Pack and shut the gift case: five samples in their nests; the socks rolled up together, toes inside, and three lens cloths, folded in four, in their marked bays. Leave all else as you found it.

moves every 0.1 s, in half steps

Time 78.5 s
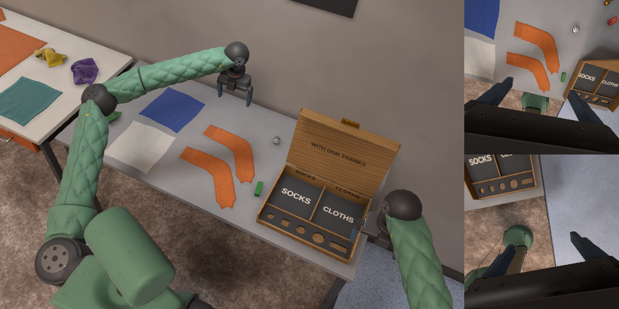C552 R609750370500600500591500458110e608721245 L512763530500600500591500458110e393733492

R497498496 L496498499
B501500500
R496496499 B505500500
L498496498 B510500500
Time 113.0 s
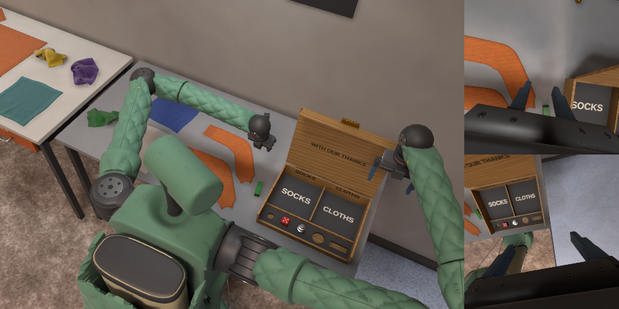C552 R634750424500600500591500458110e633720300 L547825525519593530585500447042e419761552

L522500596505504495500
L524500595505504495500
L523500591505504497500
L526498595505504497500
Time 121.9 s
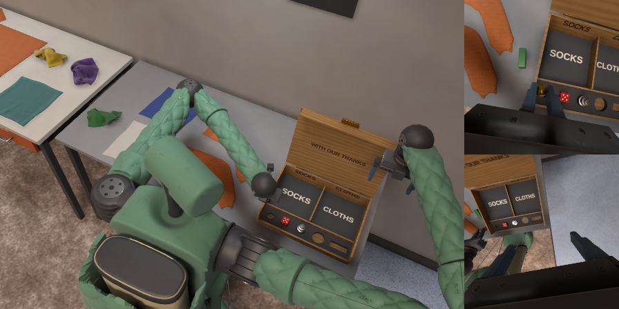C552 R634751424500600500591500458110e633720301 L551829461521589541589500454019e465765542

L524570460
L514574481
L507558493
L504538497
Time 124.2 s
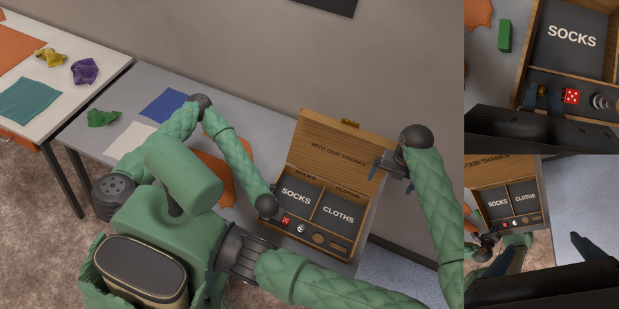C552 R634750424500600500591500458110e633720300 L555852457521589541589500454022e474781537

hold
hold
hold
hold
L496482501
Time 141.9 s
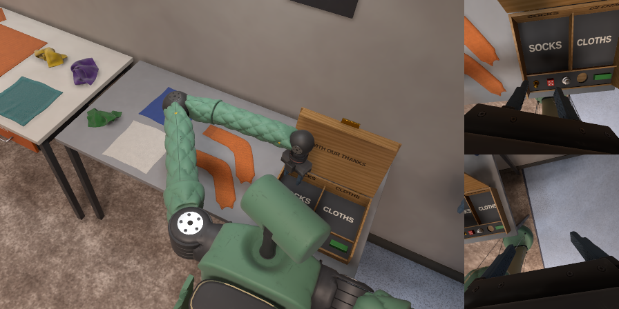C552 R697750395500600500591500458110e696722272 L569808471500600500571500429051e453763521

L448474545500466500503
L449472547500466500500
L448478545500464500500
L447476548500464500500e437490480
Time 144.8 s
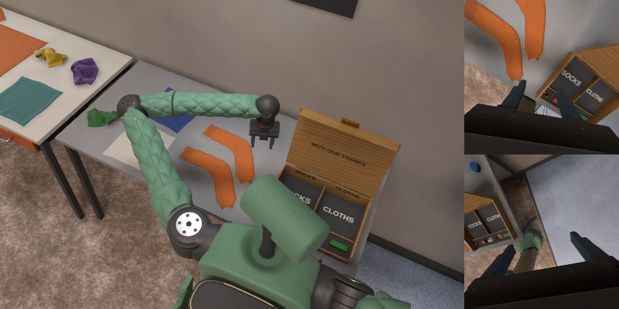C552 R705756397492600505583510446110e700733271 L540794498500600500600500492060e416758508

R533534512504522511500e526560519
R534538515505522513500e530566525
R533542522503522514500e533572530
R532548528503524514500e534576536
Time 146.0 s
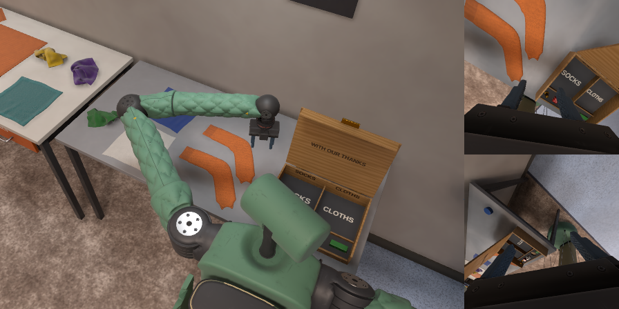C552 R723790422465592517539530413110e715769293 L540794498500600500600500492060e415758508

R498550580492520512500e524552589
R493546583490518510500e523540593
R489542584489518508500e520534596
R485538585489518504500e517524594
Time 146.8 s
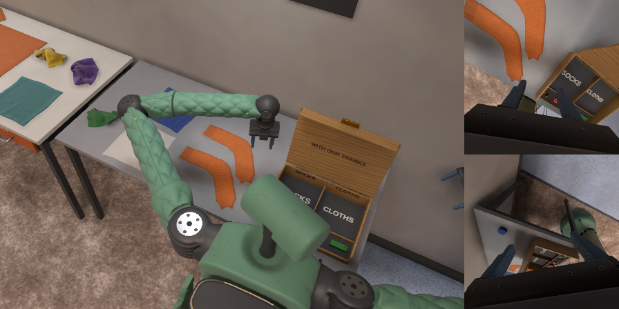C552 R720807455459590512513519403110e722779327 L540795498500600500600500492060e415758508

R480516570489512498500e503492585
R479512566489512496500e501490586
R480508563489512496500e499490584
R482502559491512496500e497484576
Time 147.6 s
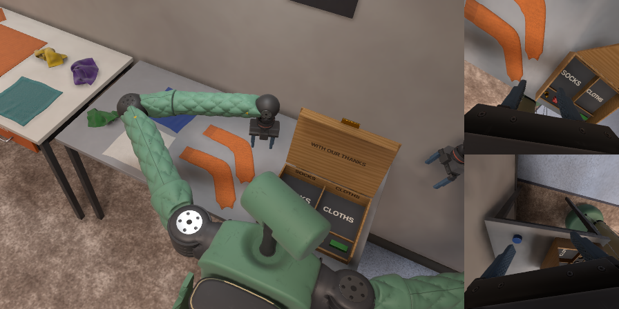C552 R713812482465594504497503400110e722772353 L540794498500600500600500492060e415757508

R491498526495508495500e494490548 Le509512504
R492492522497506495500e494492540
R493492518497504496500e494490540
R496498509e495498527
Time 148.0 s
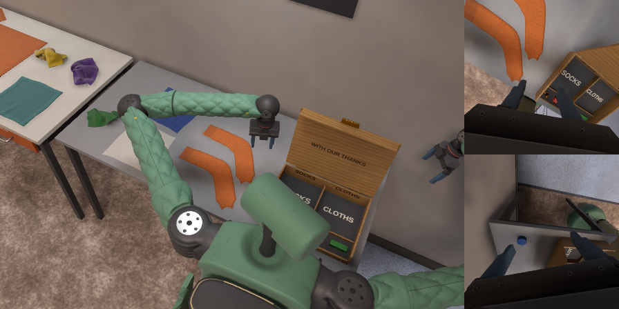C552 R712812487468595503492500400110e721770359 L540795498500600500600500492060e416758508

R497494507500502498500
hold
hold
R496496499
hold
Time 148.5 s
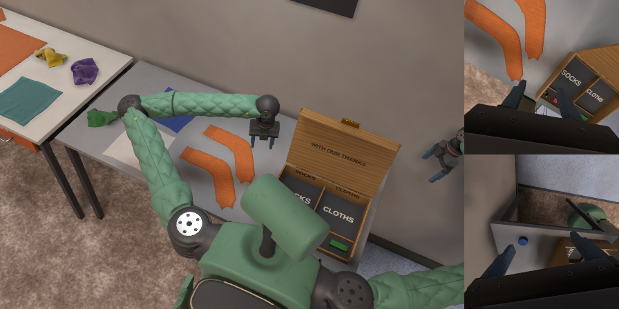C552 R712812488469595503491500400110e721769360 L540794498500600500600500492060e416758508

hold
hold
R498494498
R495492497
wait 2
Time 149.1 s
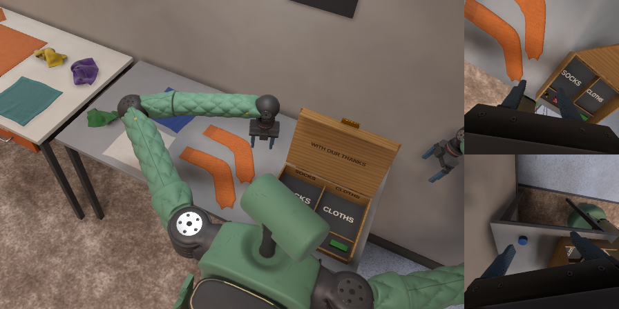C552 R712811488469595503492500400110e721769359 L540794498500600500600500492060e416758508

hold
R489502508500500500497
R477510519500500500491
R464518532
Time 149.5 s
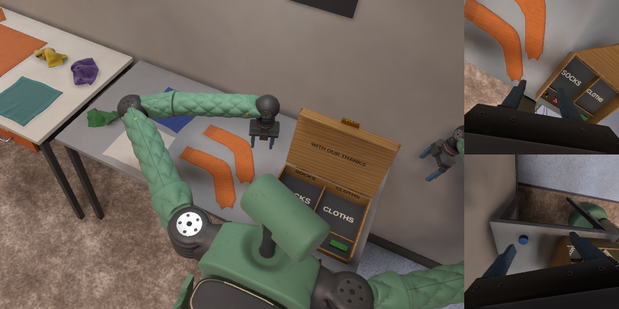C552 R709813490469595503492500400101e720769361 L540794498500600500600500492060e416758508

R454524542500500500488
R445530550
R440534553500498500492
R438534556
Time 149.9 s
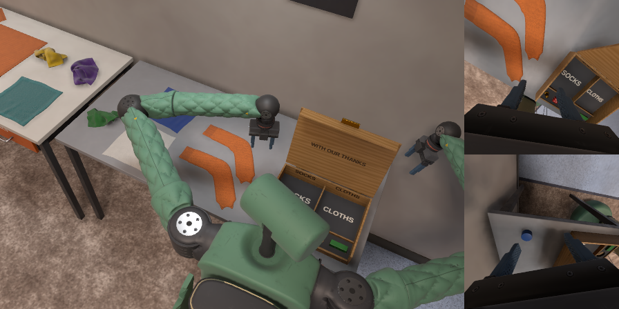C552 R698820501469595502492500400087e718772371 L540795498500600500600500492060e416758508

R438534556502500500491e478512572
R438538556e476514570
R440540553500500500496
R441548551
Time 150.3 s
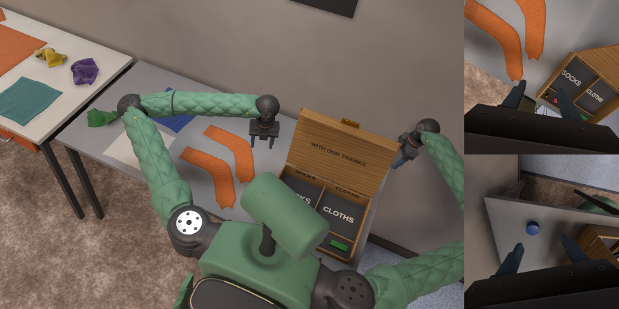C552 R686829513469595502492500400074e714775383 L540794498500600500600500492060e416757508

R446552544500500500497
R456558534
R470558521
R479546508
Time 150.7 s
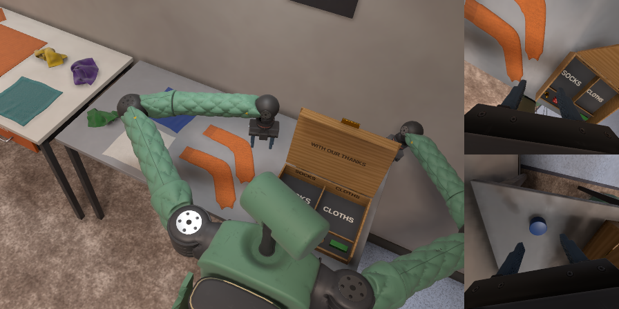C552 R678842519469595502492499400071e710781392 L540795499500600500600500492060e416758508

R486530503
R494512499
R498504498
hold
hold
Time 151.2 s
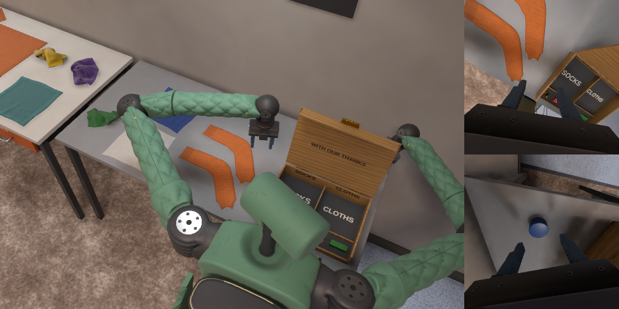C552 R677845520469595502492500400071e710783393 L540794498500600500600500492060e415758508

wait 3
R501496496
hold
R500498498
hold
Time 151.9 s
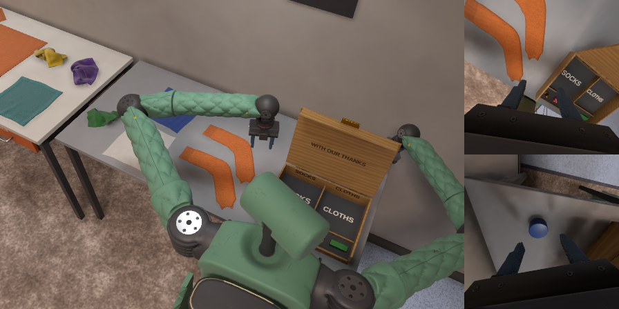C552 R677845520469595502492500400071e710783392 L540794498500600500600500492060e415758508

hold
R498504498
R498514498500500498497
R496528499
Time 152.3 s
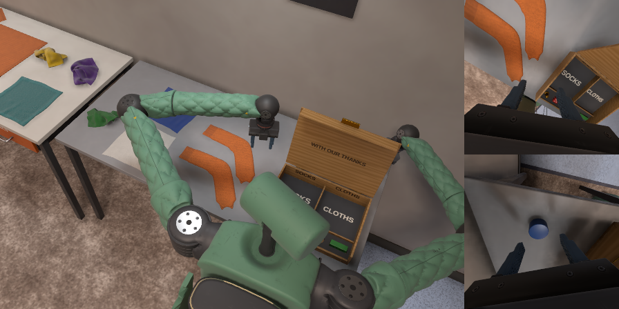C552 R677846520469595502492500400071e710783393 L540794498500600500600500492060e415758508

R494536501
R492540502
R494538501502500500497
R496530499
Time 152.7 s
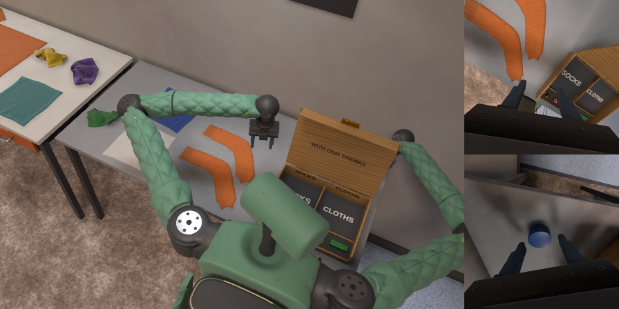C552 R675855520469595502492500400065e709787394 L540795499500600500600500492060e416758508

R496520499
R498508498
hold
hold
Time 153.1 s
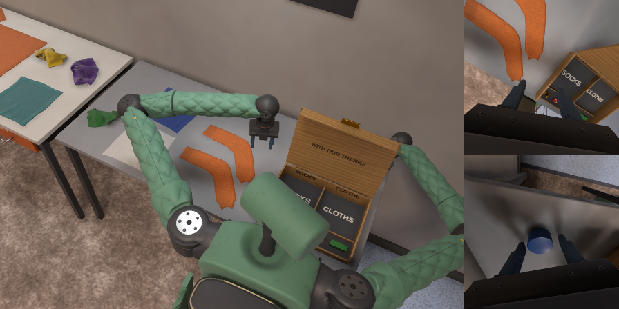C552 R675858520470595503492500400065e708789394 L540794498500600500600500492060e415758508

hold
R500496500500500500494
hold
R498496498500500500494
hold
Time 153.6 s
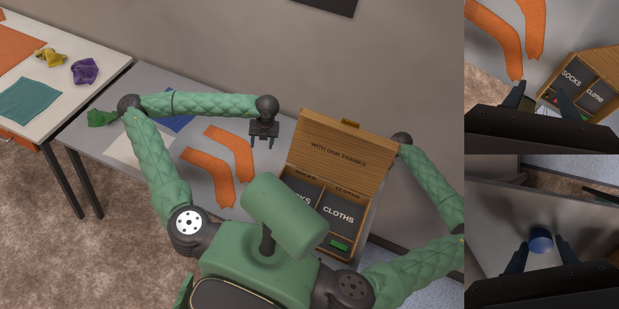C552 R675858521469595502492500400053e708789394 L540795499500600500600500492060e415758508

R500496498500500500494
hold
R500498498500500500494
hold
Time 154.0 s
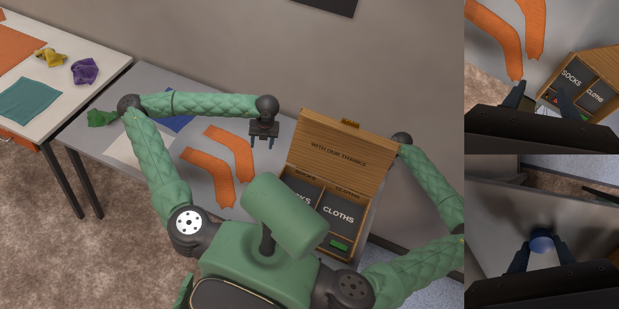C552 R675858521469595502492500400046e708789394 L540795498500600500600500492060e415758508

hold
hold
R500498498500500500494
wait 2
R501484496e495494515
R505466495
R512440491
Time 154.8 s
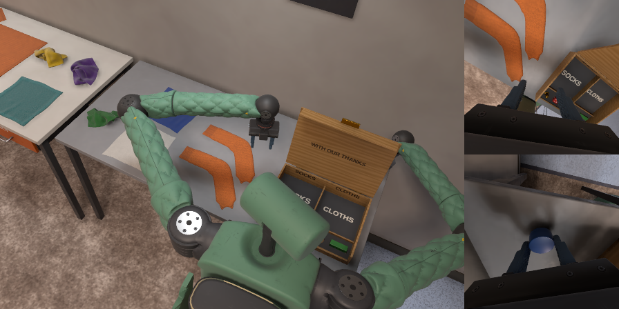C552 R676855520470595502492500400046e709787394 L540795499500600500600500492060e416758508

R520424486
R534420475
R545428462
R559444451
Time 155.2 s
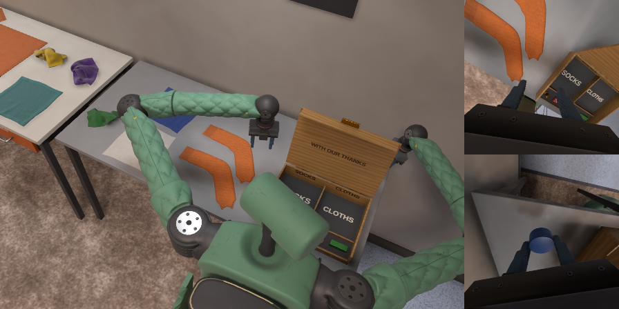C552 R684839514470595502492500400046e712781388 L540794498500600500600500492060e416758508

R566454445
R571466440
R567472441e514488460
R566476435e515490452
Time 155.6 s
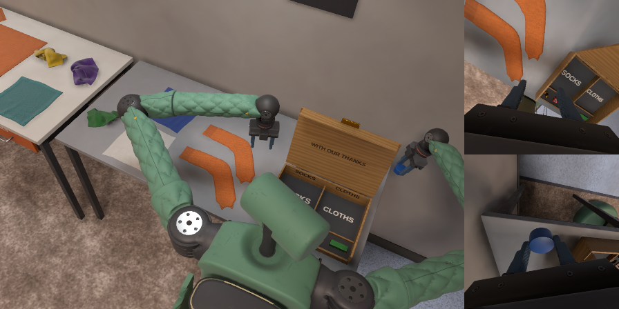C552 R698833503469595502492500400046e717777376 L540794498500600500600500492060e415758508

R558476427e515492446
R542478418e515494436
R527478411
R507478407500494500500
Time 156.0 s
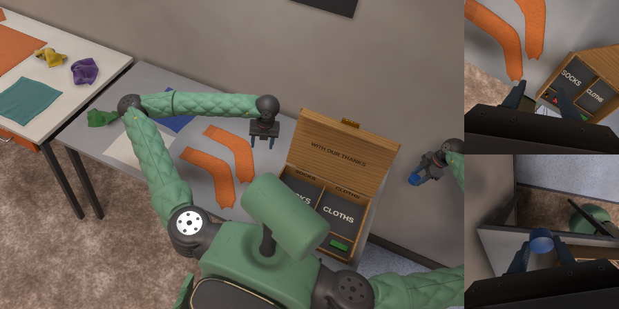C552 R707829485470595503493500400046e721775359 L540794498500600500600500492060e416758508

R490482404500488500500
R473484408498486500500
R461486410498488500500
R452488416498488502500
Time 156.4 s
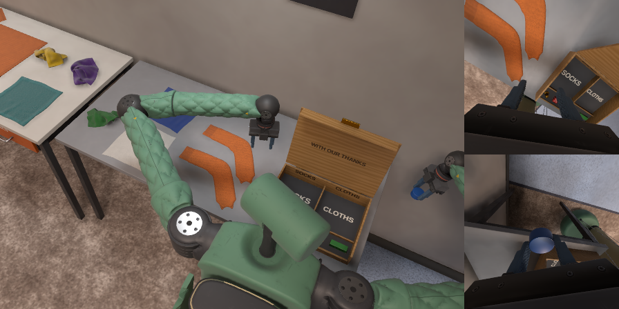C552 R701827466470595500502500400046e723774342 L540794498500600500600500492060e415758508

R448488417500490502500e501490445
R447490419500490500500
R442488418500490500500
R437492421498488500500
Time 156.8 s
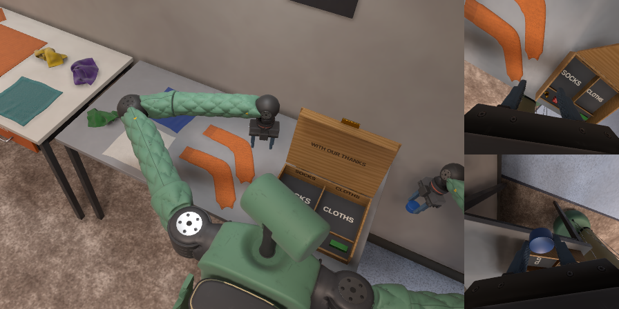C552 R690826449470595498509500400046e722772326 L540794498500600500600500492060e416758508

R434492426498488500500
R427494435498488500500
R423494442500488502500
R416498450500490502500
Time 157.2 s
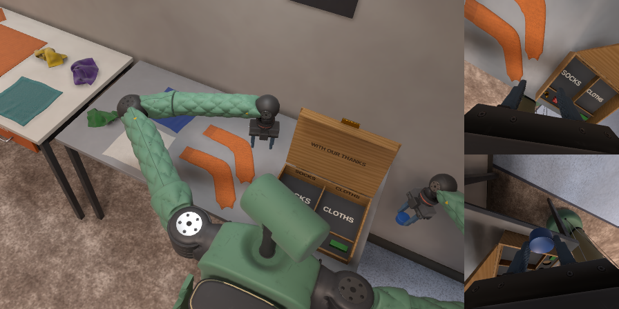C552 R676825436470595495517500402046e721772317 L540794498500600500600500492060e416758508

R412500459500490500500
R406502468498490500500
R404502479500490500500e505498534
R403504487500492502500e505500544
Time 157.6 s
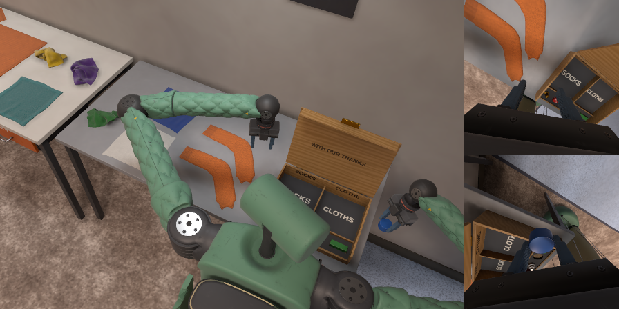C552 R656826430471595493524500403046e721772317 L540795498500600500600500492060e416758508

R403506496500492500500
R404508499500492500500
R403510504500490500500
R403512504500490502500
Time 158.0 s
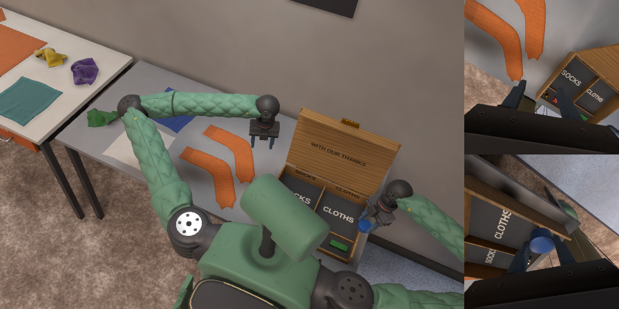C552 R637829431471595491530500405046e722774329 L540794498500600500600500492060e416758508

R403514506500490502500
R403518504500492500500e499518592
R409524506e495520593
R422534506500498500500e492526581
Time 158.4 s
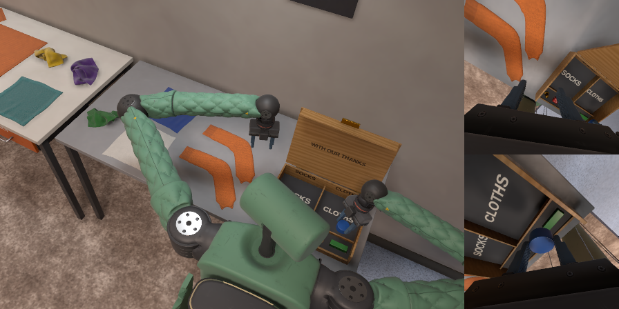C552 R618834432472595489535500406046e722778347 L540794498500600500600500492060e416758508

R440542504e491528565
R460538502
R476528501
R488512500
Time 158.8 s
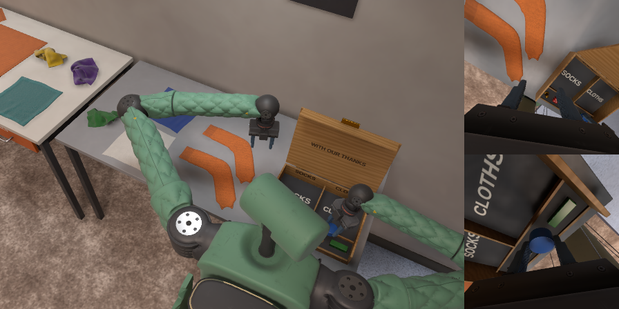C552 R610842433471595489535500406046e721782356 L540794499500600500600500492060e416758508

R496502499
hold
hold
R494500499
R487504499
